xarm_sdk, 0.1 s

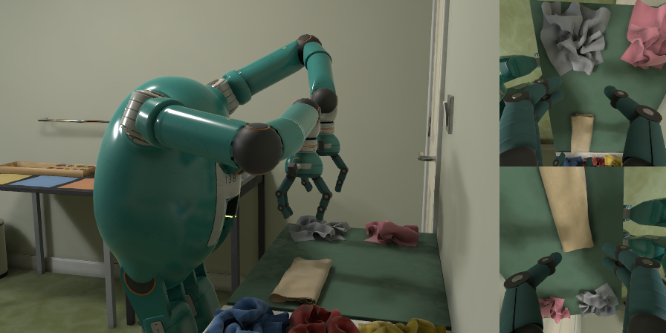R 343 -91 962, 0 -1 -100, -99 12 0, 60, tips 0 -40 145, 12 37 147, -12 37 147. L 355 146 978, 1 1 -100, 100 -1 1, 62, tips 0 41 146, 12 -39 147, -12 -37 147. Base. Camera 572 -1354 1299, -27 95 -17, 96 27 -1
right.set_servo_cartesian([343.0, -91.2, 962.1, 179.8, -0.6, -97.0])
right.set_gripper_position(407)
right.move_thumb(0.0, -40.3, 145.5)
right.move_index(11.5, 37.1, 146.8)
right.move_middle(-11.5, 37.2, 146.5)
left.set_servo_cartesian([355.3, 145.5, 978.0, 179.6, -0.3, 89.2])
left.set_gripper_position(421)
left.move_thumb(0.0, 41.4, 145.6)
left.move_index(11.5, -39.2, 147.0)
left.move_middle(-11.5, -37.2, 146.6)
base.move(0.0, 0.0, 0.0)

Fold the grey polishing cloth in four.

right.set_servo_cartesian([339.0, -76.1, 957.9, 179.8, -0.6, -102.7])
right.set_gripper_position(300)
right.move_thumb(0.0, -32.3, 145.4)
right.move_index(11.5, 25.2, 146.8)
right.move_middle(-11.5, 25.3, 146.5)
left.set_servo_cartesian([361.1, 148.1, 976.9, 179.6, -0.3, 88.3])
left.set_gripper_position(319)
left.move_thumb(0.0, 33.8, 145.6)
left.move_index(11.5, -27.2, 147.0)
left.move_middle(-11.5, -25.2, 146.6)
base.move(-0.1, -0.1, 0.0)
